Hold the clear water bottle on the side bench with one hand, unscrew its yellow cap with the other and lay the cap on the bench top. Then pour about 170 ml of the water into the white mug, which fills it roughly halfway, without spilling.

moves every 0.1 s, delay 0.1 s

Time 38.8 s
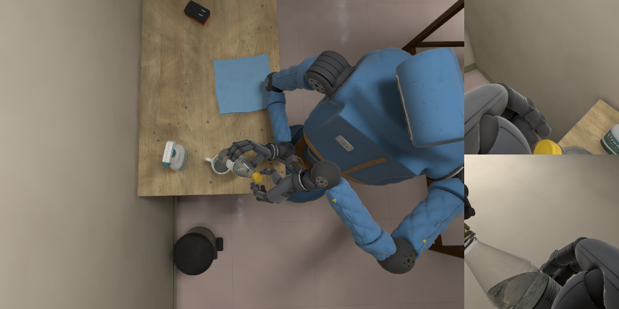C582 R507740278421494439458434562048t516514623i526578624m506578624r485579621e549774367 L524715263453576544548480586033t516477623i526429625m506427624r485430621e612692211

Ri501489499r499497499 L502499500477538522500
Ri501489499r499497500 L502499500475541524500e529513474
Ri501489498r499497500 L502498501475542524500
Ri501489498r499497500 L503499501477539522500e524502483
Ri501489498r499497500 L502500500479535520500
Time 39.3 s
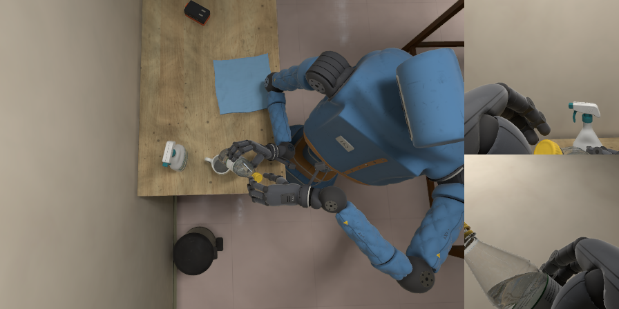C582 R507740277421493439458434562048t517514623i526578624m506578624r485579621e549774367 L524715263454577544588537528036t517480624i526427625m506427625r485427621e625696198

Ri501489498r499497500 L501499501481532519500e511468498
Ri501489498r499497500 L501498501483529517500
Ri501489499r499497499 L501496499484526516500
Ri501489499r499497499 L500495499484526517500e491460520
Ri501489499r499497499 L501497500481531519500e484481519
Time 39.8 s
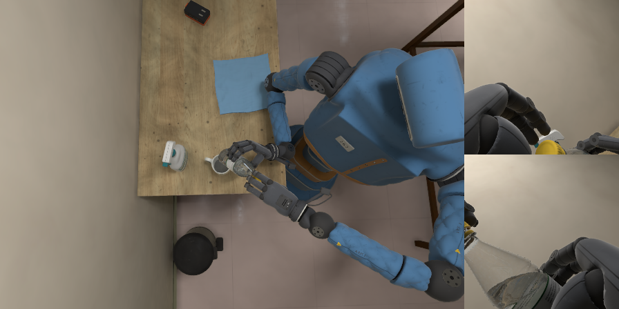C582 R507740277421493439458434562048t517514623i526578624m506578624r485579621e549774367 L523715263452576544568564464036t517480624i526427625m506427625r485427621e629677200

Ri501489498r499497500 L503500501478536520500t500498500i500502500m500502500r500502500
Ri501489498r499497500 L503500501478535519500t500495499m500502499
Ri501489498r499497500 L503499502482530516500t500498500i500501500
Ri501489498r499497500 L503498502490518509500i500501500m500501500
Ri501489498r499497500 L503499501497506503500
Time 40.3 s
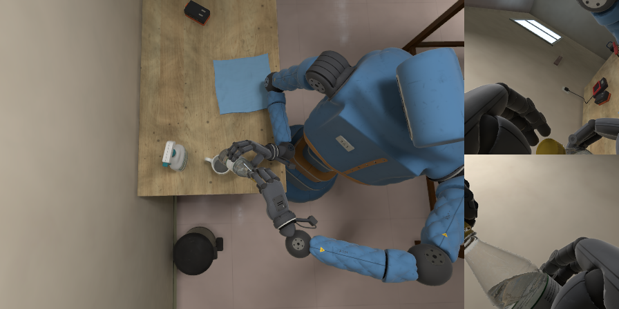C582 R507740277421493439458434562048t517514623i526578624m506578624r485579621e549774367 L523715263453576544511555417032t517477623i526429625m506429624r485429621e619672210

Ri501489499r498497500
Ri501489499r498497499 Lt500498500i500502500m500502500r500503500
Ri501489499r498497499 Lt500495500i500505500m500505500r500505500
Ri501489498r498497500 L502498501t500495500m500505500r500505500
Ri501489498r498497500 Lt500499500i500505500m500505500r500505500
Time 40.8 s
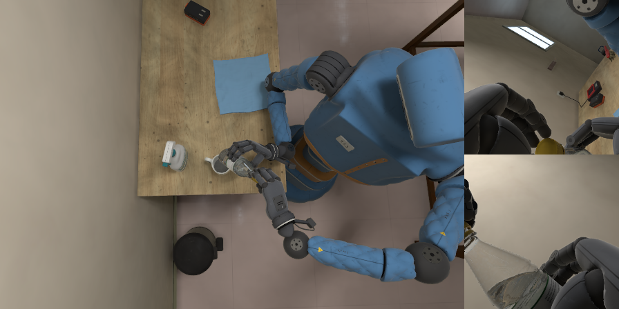C582 R507740277421493439458434562048t517514623i526578625m506578624r485579621e549774367 L524715263453576545509554416027t517476624i525431625m506432625r486432621e618672211

Ri501489498r498497500 Lt501494498i500503499m500501499r500505500
Ri501489498r498497500 Lt502480494i499509497m500504498
Ri501489499r498497500 Lt504468489i499515495m500507497
Ri501489499r498497500 Lt504466487i498519494m500509497
Ri501489499r498497499 L502498500500499499500i498520493m500510496r500501500
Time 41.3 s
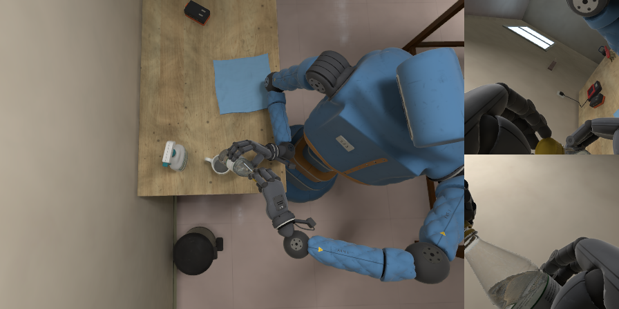C582 R507740277421493439458434562048t517514623i526578624m506578624r485578621e549774367 L524715263453576545509554416023t516472623i525432625m506433624r486438621e618672211

Rt502523496i501489498r498497499 L502498500506490494500i498521493m500511496
Ri501489498r498497499 L502498501513478488500
Ri501489498r498497500 L502498500519469483500
Ri501489498r498498500 L502498500523464480500t505470489i498520494
Rt501523496i501489498r498498500 L502499500523464480500
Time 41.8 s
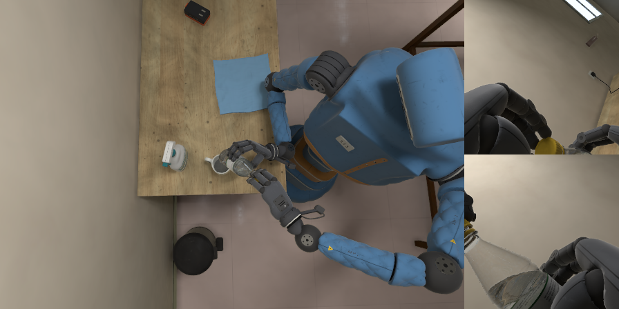C582 R507740277421493439458434562048t518514623i526578624m506578624r485578621e549774367 L524715263453576544548564440022t515472623i525432625m506433625r486438621e624672206

Ri501488499r498497500 L502500501520467481500t505472489i498519494m500510496
Rt500523496i501488499r498497500 L502501500519468481500t505473490i499518494e507540483
Ri501489499r498497500 L502500499520466480500t505475491i499517494e500530492
Ri501489498r498497500 L501498499522463479500i499517495m500509497e491516502
Ri501489498r498497499 L500498501524461478500t505476492i499516495e484503510
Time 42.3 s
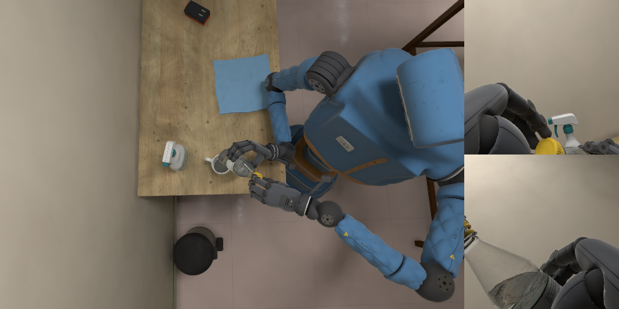C582 R507740277421494439458434562048t517514623i526578625m506578624r485578621e549774367 L524715263454576545588547510023t516472623i525432625m506433625r486438621e630686196

Ri501489498r498497499 L500498501524459477500
Ri501489498r498497499 L500499500524458476500e475487522
Ri501489499r498497500 L500497500524458477500e474480527
Ri501489499r498498500 L501499501521463480500e477481527
Rt502523496i501489499r498497500 L501499501517470483500e483479525
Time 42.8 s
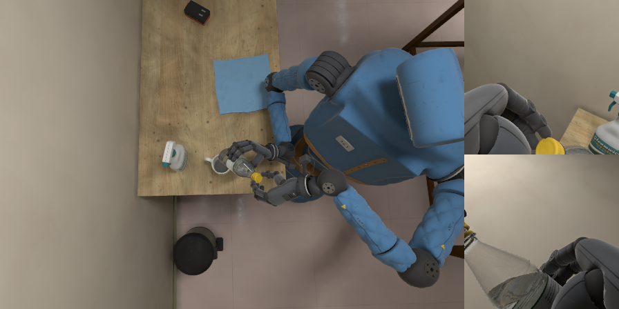C582 R507740277421493439458434562048t517514623i526578624m506578624r485579621e549774367 L524715263453576545559489580023t517472623i525432625m506434625r486438621e619683206

Ri501489498r498497500 L500498500510482490500e491482517
Ri501489498r498497500
Ri501489498r498497500 L501499500500499500500
Ri501489498r498497500 L501499500500500500500
Ri501489498r498497500 L501499500
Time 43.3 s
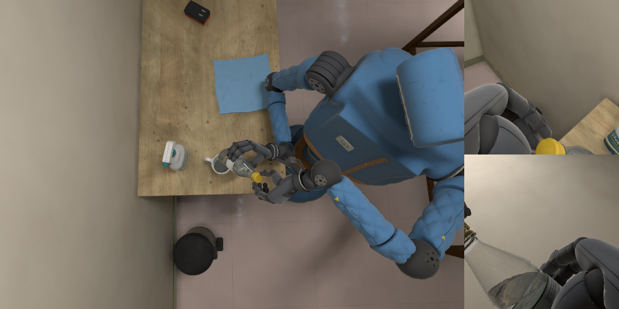C582 R507740277421494439458434562048t516514623i526578624m506578624r485579621e549774367 L524715263453576544538472588022t517472623i525433625m506434625r486438621e615676212

Ri501489499r498497500
Ri501489499r498497499 L502498500
Rt503523496i501489499r498497499 L503496498
Ri501489498r498497499 L504494498
Ri501489498r498497500 L504494498
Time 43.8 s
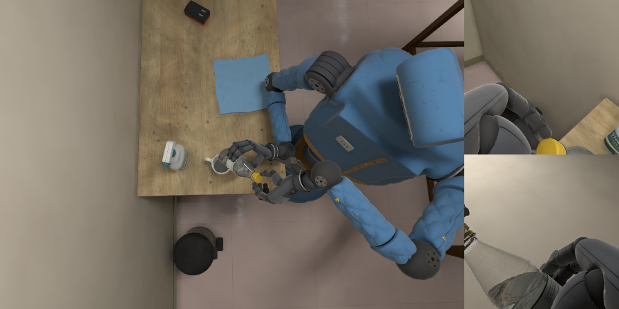C582 R507740277421494439458434562048t517514623i526578625m506578624r485579621e549774367 L524714262453576545538472588017t517468622i525435624m506436624r486438621e615676212

Ri501489498r498498500 L503496499t502479492i499514496m500507498r500503500
Rt501523496i501489499r498498500 Lt502480493i499513496
Ri501489499r498497500 Lt502481494i499512497m500506498r500502500
Ri501489499r498497500 Lt503484495i499509497m500505498
Ri501489498r498497500 L503498500t503488497i500506499m500503499
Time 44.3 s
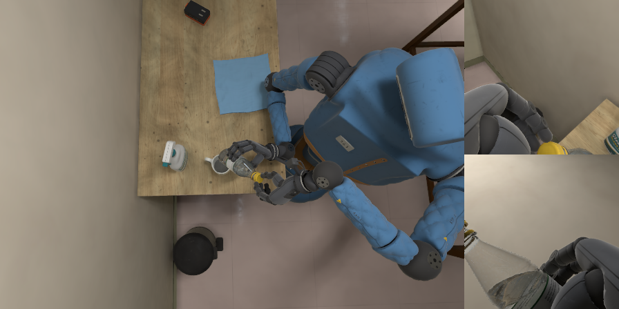C582 R507740277421493439458434562048t517514623i526578625m506578624r485579621e549774367 L525713262453576544538472588015t515468623i525437624m506437624r486441621e616676212

Ri501489498r498497500 L507494497t503491498i500504499
Ri501489498r498497500 L512490494499501500500t503494498i500503499m500502499
Ri501489499r498497500 L521499495497505500500t502496499i500503499m500501500
Ri501489499r498497500 L529514498494510499500t501497499i500502499
R501497504501502499500i502489499r498497499 L531526501492514498500t501495498e516506483
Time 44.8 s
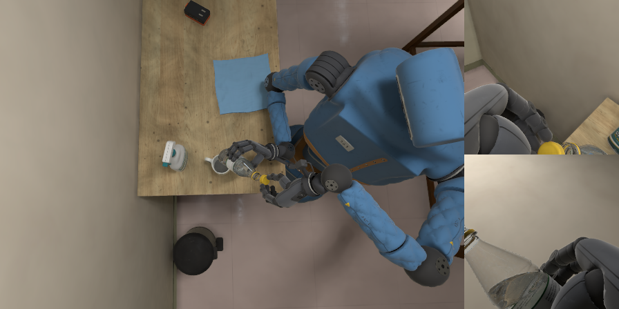C582 R507740277421493439458434562048t517514623i526578624m506578624r485579621e549774367 L531713260456578544543475587016t517469623i525436624m506437624r486441621e620675208

R499497508502504497500i502489498r498497499 L530533503491516498500t501494498i500503499e514508485
R498501514503507495500i502489498r498497499 L526536505490516499500t501492498i500504499
R496508519505509493500i502489498r498497500 L521536506490516498500t501488497i499507499m500503499
R494516524506512492500i502489499r498498500 L516536506490517498500t501486496i499508498
R493525526506513491500i502489499r498498500 L513536505490517498500i499509498m500504499e501513495
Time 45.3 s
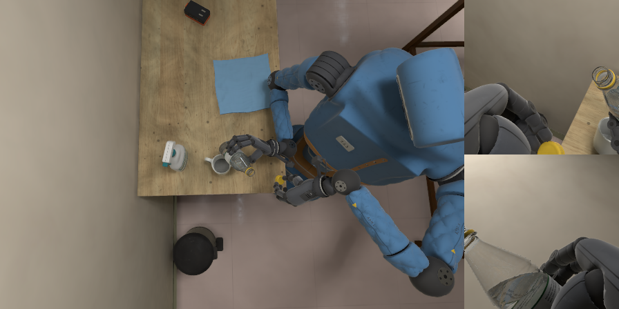C582 R505743285414504449459434563048t517514623i526578624m506578624r485579621e552774369 L545732262471587540566488574015t516468623i525436624m506437624r486441621e625680201

R493532527506514490500i502489499r498497500 L511536505490516498500t502489497i499507498r500501500e498512498
R493537527507514490500i502489498r498497500e514501506 L510536505490516498500t502491498i500506499e496512500
R494539526507514490500i502489498r498497500e513500505 L510536506491516498500t502493498i500504499m500503499e496513500
R493540526507514490500i502489498r498497500e513501503 L509536506491516499500t502495499i500503500m500501500r500501500e495513501
R494536523506512491500t502523496i502489499r498497500e515503500 L509536506490517499500t502496499i500502499e493513503
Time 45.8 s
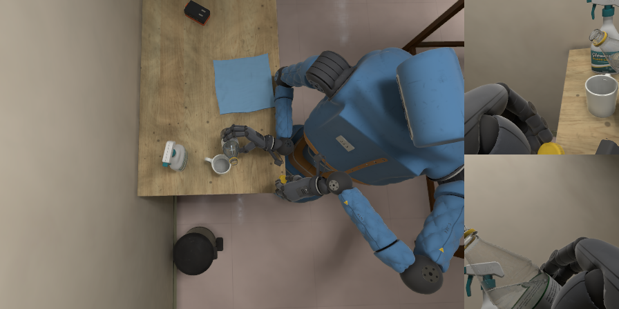C582 R500764300407526474463433565048t517514623i526578624m506578624r485579621e560775373 L550753264485594530586497551015t516469623i525437625m506437624r486442621e624687200

R495531519505510492500i502489499r498497499e522505497 L509536506490517498500t501497499i500501499e492513504
R497522515504508494500i502489499r498497499e520504496 L506536505490516498500t501498500e491513506
R499514510503505496500i502489498r498497499 L504536505490516499500t500499500i500501500e488514509
R500506505i502489498r498497500 L500536506491516499500t500497499e488517509
R501501502501501499500i502489498r497498500 L496536506491516498500e489527509
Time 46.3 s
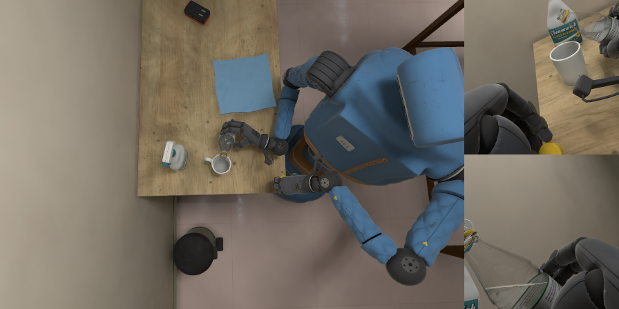C582 R498778309408538490465433565048t517514623i526578624m506578624r485579621e569776373 L553774267495599515598501522016t517469624i525436624m506438625r486443621e619694203

Ri502489499r497497500 L491536505490515498500t500497499i500502500e492535507
Ri502489499r497497500 L488535505491514499500t500498500e493539509
Ri502489499r497497500 L490532504494511500500e497537508
Ri502489499r497497500 L494527502496507500500t500498500e501533506
Ri502489498r497497499 L499521501i500501500e503527504
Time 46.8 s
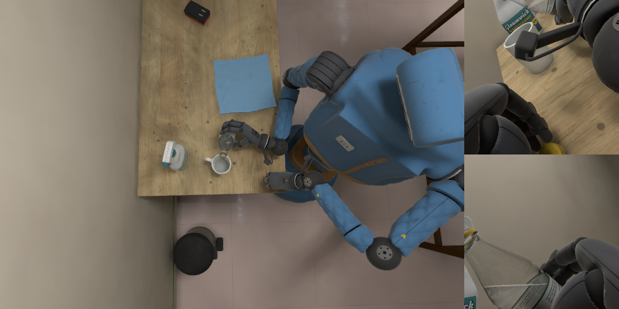C582 R498779309408539491465432565048t517514623i526578624m506578624r485579621e569776373 L548793269500600501600500497016t516470624i525437625m506438625r486443621e615712208

Ri502489498r497497499 L501515501t501499500e504520502
Ri502489498r497497499 L502507500e503512501
Ri502489499r497498500 Lt501500500
Ri502489499r497498500 Lt501503500i500498500m500498500r500497500
Ri502489499r497498500 Lt501508501i501493500m500493500r499490500
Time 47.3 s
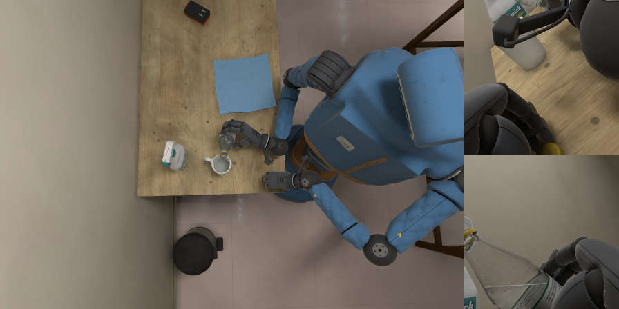C582 R498778309408538491465432565048t517514623i526578624m506578624r485579621e569776373 L547797269500600500600500495015t516468623i525437625m506437625r486442621e616720209

Ri502489499r497497500 Lt501511501i501490500m500491500r499489500
Ri502489498r497497500 L503506499t501512501i501491500m500491500r499486500
Ri502489498r497497500 Lt502513501m500494500r499491500
Ri502489498r497497500 Lt502514501
Ri502489499r497497500 Lt502514502
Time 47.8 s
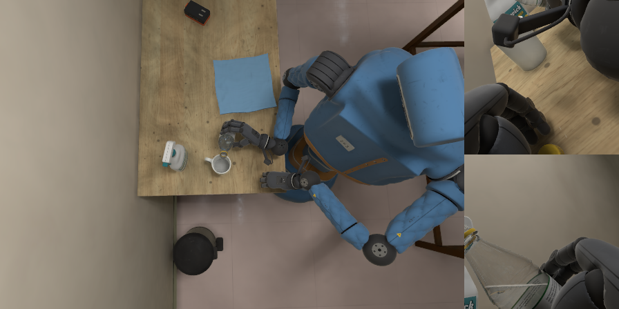C582 R498779309408538491465432565048t517514623i526578624m506578624r485579621e569776373 L547797269500600500600500495033t516475622i526426625m506427625r485427621e616720209

Ri502489499r497497500 Lt501510501
Ri502489499r497497499 Lt500501501
Ri502489499r497497499 Lt499495500
Ri502489499r497497499 Lt499494500
Ri502489498r497497500 Lt499495500
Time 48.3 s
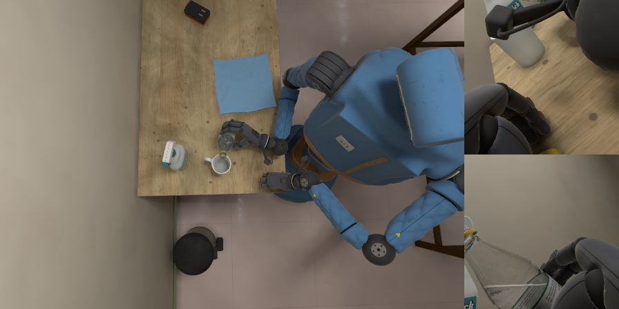C582 R498779309408539491465432565048t517514623i526578625m506578624r485579621e569776373 L548799269500600500600500496042t517485624i526426625m506426625r485426621e616721209

Ri502489498r497498500 L502497500t500500499i500497500m500497500r500497500
R501499501501500500500i502489498r497498500 L501491500t500504500i501494500m500494500r499494500
R502501501504500499500i502489499r497497500 L501483500
R502503503507501499500i502489499r497497500 L505475499499502503500
R503504504509501498500i502489499r497497500 L509469497499505506500e509481486
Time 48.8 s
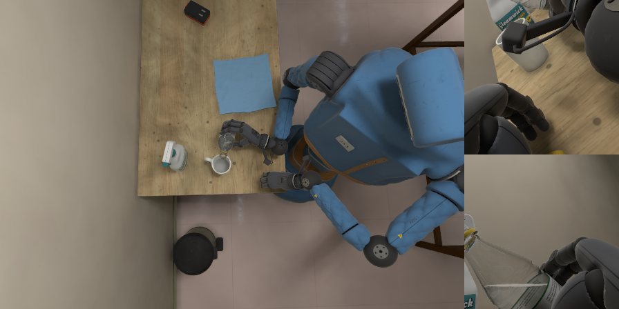C582 R498779310409540492465430562048t517514623i526578624m506578624r485579621e569776373 L548794269499600499600501495048t517485624i526421625m506420625r484420621e616719209

R503504505512501497500i502489499m499493498r497497500 L514473495498508510500
R503504505514500497500i502489498r497497499 L517480493497510513500
R502500505515500497500i502489498r497497499 L519485493497511514500
R502495504516500497500i502489498r497497500 L520486493497512514500
R502491503516501497500i502489499r497498500 L520486492497512514500
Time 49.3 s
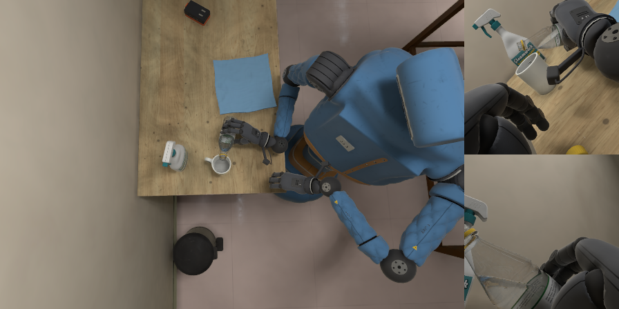C582 R498782313411545504461419544048t517514623i526578624m506578624r485578621e569775376 L555783265478597497595521478049t517486624i527420625m506420625r484420621e626715199

R502489503515501497500i502489499r497498500 L519485492497512514500
R502489502513500497500i502489499r497497500 L519486492497511514500
R502490501511500498500t501525496i499486498m500492499r500496499 L519487492497511514500e537505486
R502491501509500499500 L518488493497511513500
R501493501507500499500 L515489494498509511500
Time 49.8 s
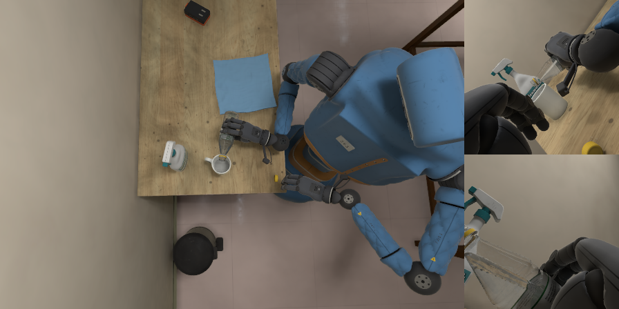C582 R499778314413547516457413524048t517513624i526578625m506578624r485578621e568774378 L564775261452588499579543457050t517486624i527420625m506420625r484420621e645718189

R501495501505500499500 L511492495499506508500
R501495500503500499500 L507494497499504505500
L504496499499503503500
R501498500501500500500
R501498501t502527495i499486498
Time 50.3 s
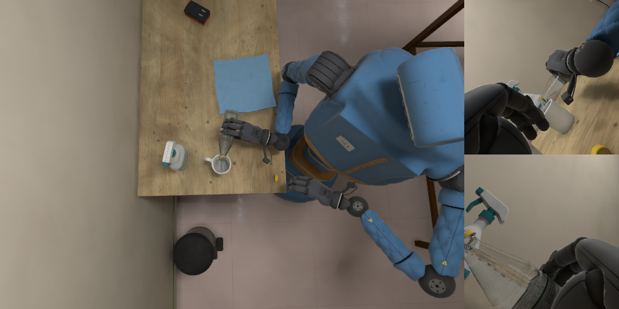C582 R499776314414547519455412518048t517513624i526577625m506577625r485578621e567774378 L567772259442582502569550449050t517486624i527420625m506420625r484420621e657720187

R501497501501500500500
hold
R502497500501500500500
R502497500502500500500
Re495500500
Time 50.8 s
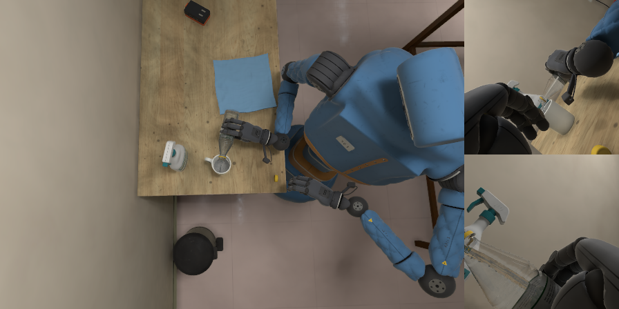C582 R499776314414547520455412516047t517513624i526576625m506577625r485577621e567774378 L567772259442582502570550449050t517486624i527420625m506420625r484420621e657720187

R501497500501500500500
R501496500502500499500
hold
R501497501501500500500
R501497501502500500500
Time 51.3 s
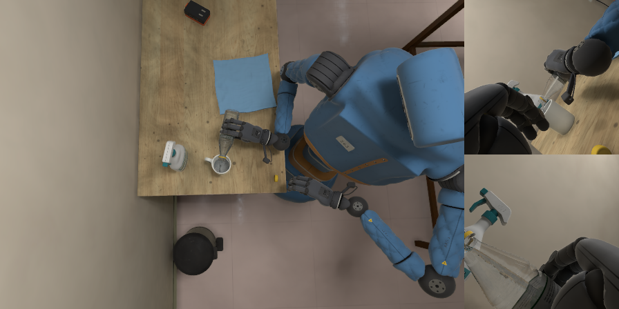C582 R499775314415547521455412513047t517513624i526576625m506577625r485577621e566773378 L567772259442582502570550449050t517486624i527420625m506420625r484420621e657720187

hold
R501497500501500500500
R501497500501500500500
R502497500501500500500
R502498501501500500500
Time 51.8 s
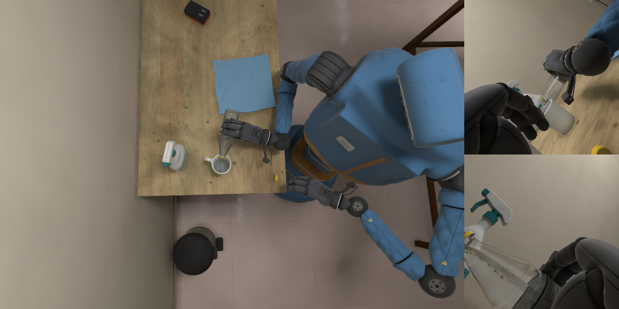C582 R499775314415547522454412511047t517513624i526576625m506577625r485577621e566773378 L567772259442582502570550449050t517486624i527420625m506420625r484420621e657720187

R501498501501500500500
R501497500501500500500
R501497500501500500500
R501497500501500499500
hold
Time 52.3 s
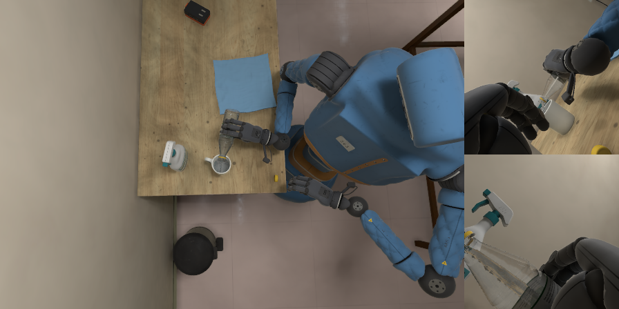C582 R499774314415547523454412509047t517513624i526576625m506577625r485577621e565773378 L567772259442582502570550449050t517486624i527420625m506420625r484420621e657720187

R501497501501500500500
hold
R502497500501500500500
R502497500501500500500
R501497500501500500500
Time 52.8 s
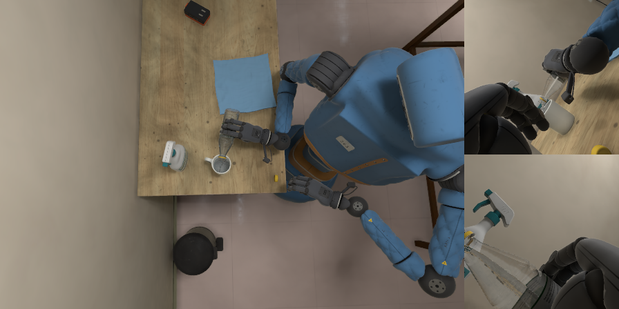C582 R499774314415547524454412508047t517513624i526576625m506577625r485577621e565773379 L567772259442582502570550449050t517486624i527420625m506420625r484420621e657720187

R501497501501500500500
R501497501501500500500
R501497500501500500500
R501497500501500500500
hold
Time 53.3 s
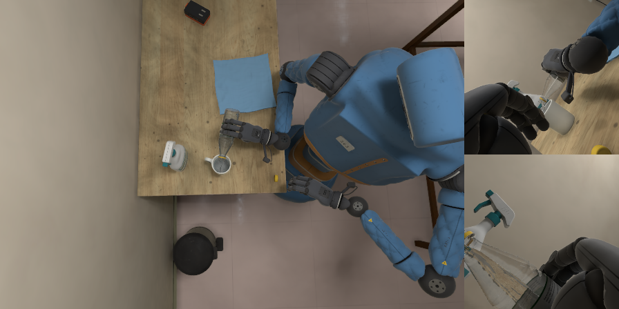C582 R499773314415547525453412506047t517513624i526576625m506577625r485577621e565773378 L567772259442582502570550449050t517486624i527420625m506420625r484420621e657720187

hold
hold
hold
R501500501498500500500
R501502501496500501500
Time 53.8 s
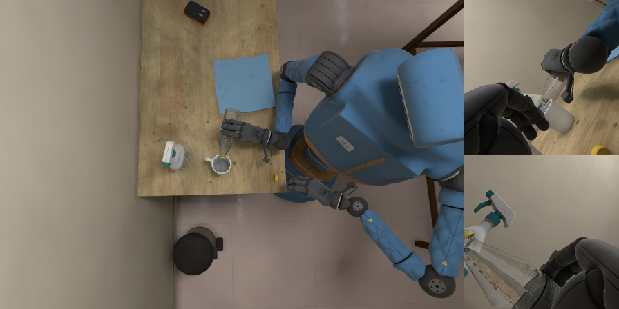C582 R499773314415547525453412506047t517513624i526576625m506577625r485577621e565773378 L567772259442582502570550449050t517486624i527420625m506420625r484420621e657720187

R502505502492500502500
R502506502488500502500
R501508501485500503500
R501510500483500504500
R501510499482500504500
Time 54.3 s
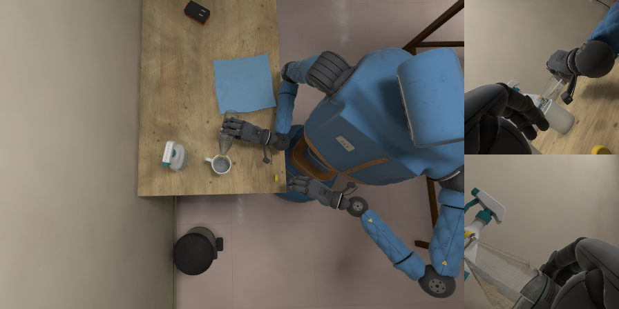C582 R499777314413547515457413524047t517513624i526576625m506577625r485577621e567774378 L567772259442582502570550449050t517486624i527420625m506420625r484420621e657720187

R500509498483500503500
R500507497485500502500
R501504497487500502500
R501501497491500502500
R501500498494500501500
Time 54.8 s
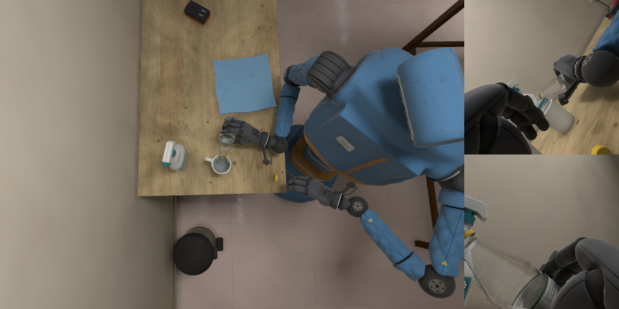C582 R498782312411545502462421548047t517514624i526577625m506577625r485577621e570775375 L567772259442582502570550449050t517486624i527420625m506420625r484420621e657720187

R501499499497500501500
hold
R501498501500500500500
hold
hold
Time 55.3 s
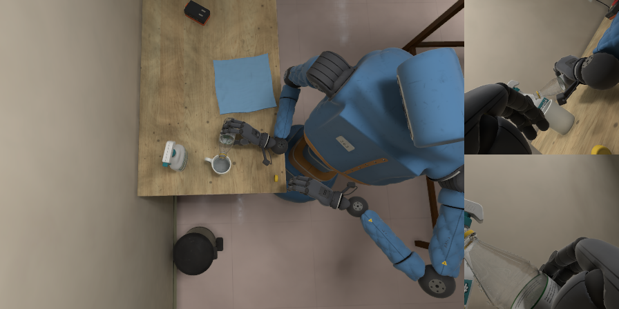C582 R498782312410544500463423552047t517514624i526577625m506577625r485577621e570776374 L567772259442582502570550449050t517486624i527420625m506420625r484420621e657720187

R501499500
hold
L499499501
hold
hold
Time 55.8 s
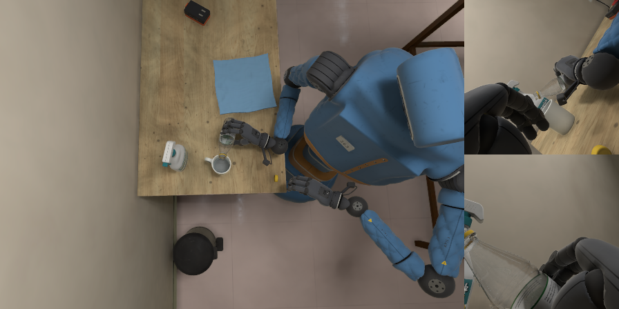C582 R498782311410544500463423552047t517514624i526577625m506577625r485577621e570776374 L567772259442582502570550449050t517486624i527420625m506420625r484420621e657720187

hold
hold
hold
hold
hold
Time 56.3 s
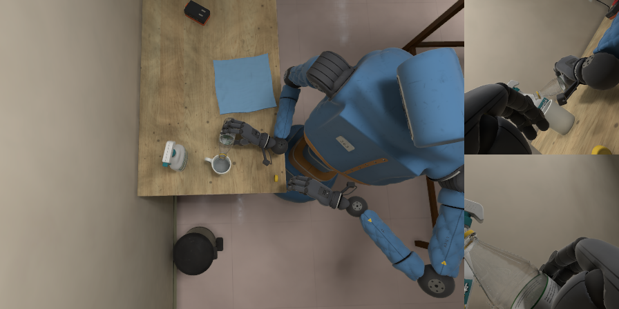C582 R498782311410544500463423552047t517514624i526577625m506577625r485577621e570776374 L567772259442582502570550449050t517486624i527420625m506420625r484420621e657720187

hold
hold
hold
hold
R501491504e495498505
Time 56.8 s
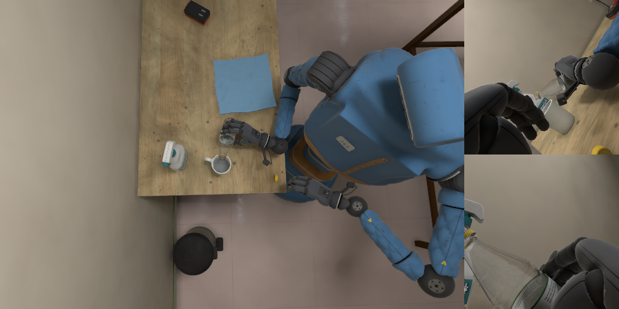C582 R498782311410544500463423552047t517514624i526577625m506577625r485577621e570776374 L567772259442582502570550449050t517486624i527420625m506420625r484420621e657720187

R499483508499500500500
R493473509497500501500
R486464508495500501500
R481456507493500502500
R477452507491500502500e479496499
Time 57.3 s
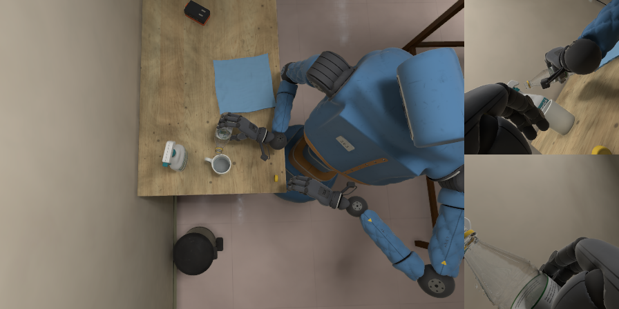C582 R493769315410543497463426556047t517514624i526577625m506577625r485577621e567774378 L567772259442582502570550449050t517486624i527420625m506420625r484420621e657720187

R470455509489500503500
R464462511487501503500
R458474512484501504500m500492498
R453484513483500504500
R450494515482500504500
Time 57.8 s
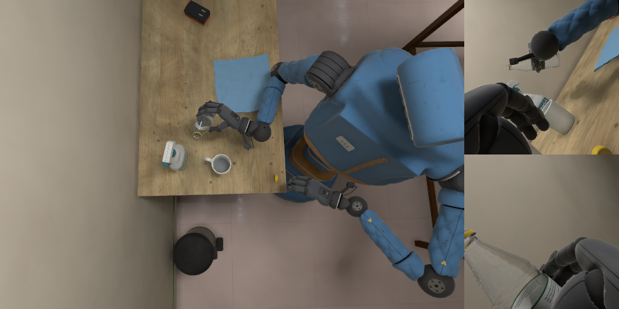C582 R474750320407536488467440573047t517514624i526577625m506577625r485577621e555772377 L567772259442582502570550449050t517486624i527420625m506420625r484420621e657720187

R450502515481501504500e483496496
R450508515481501504500
R450511515482501504500
R451515514482500504500 L502499500
R452519514482500504500
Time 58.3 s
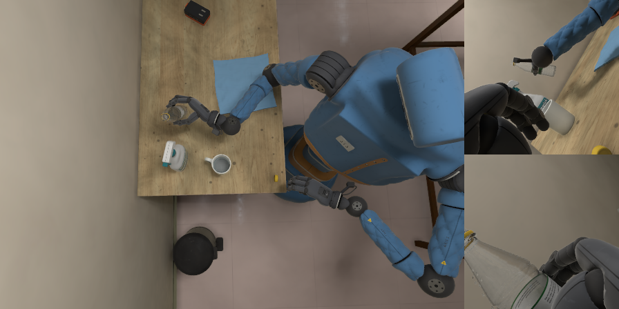C582 R445753327405523478471466590047t517514623i526576625m506577624r485577621e546770374 L567772259442582502570550449050t517486624i527420625m506420625r484420621e657720187

R454524513483501504500
R457529512484501503500e483497483
R463535510486500502500e483497483
R469537509488500502500e486497482
R480535506492500501500e489498483
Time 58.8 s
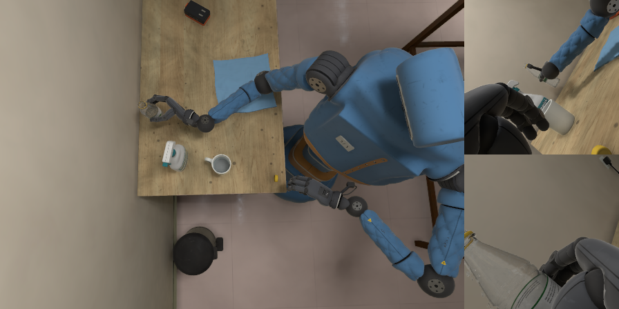C582 R421768333404509474473493596046t517514623i526576625m506577624r485578621e538769365 L567772259443582502570550449050t517486624i527420625m506420625r484420621e657720187

R490529503496500501500
R497521501498500500500
R500513501
R502506500
hold
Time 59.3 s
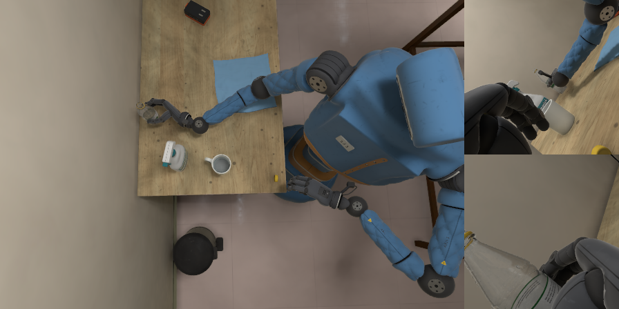C582 R416780335404507473473498596046t516514623i526576625m506577624r485578621e535768360 L567772259442582502570550449050t517486624i527420625m506420625r484420621e657720187

hold
hold
Rt501514498i499493499m500496499r500498500
Rt499500500i500499500m500499500r500499500
Rt500499500i500501500m500501500r500501500
